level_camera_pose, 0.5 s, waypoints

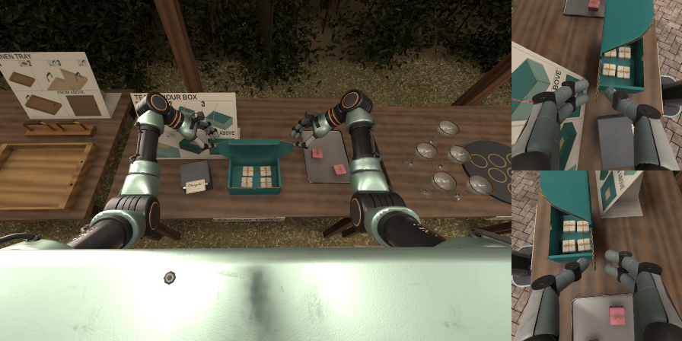R 153 614 462, -62 79 6, 4 -5 100, 23, tips 0 -20 145, 12 20 147, -12 20 147. L -160 616 457, 61 79 7, 7 4 -100, 22, tips 0 20 146, 12 -20 147, -12 -20 147. Base. Camera 825, 0 88 47, 100 0 0
R538654366438579506504495600023t500500500i500500500m500500500 L460654364561579507507504400022t500500500i500500500m500500500 B500500500

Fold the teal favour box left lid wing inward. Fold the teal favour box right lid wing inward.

R533660365439578508505494600005t500510500i500490500m500491500 L465660365561579509507506400003t500489500i500509500m500509500
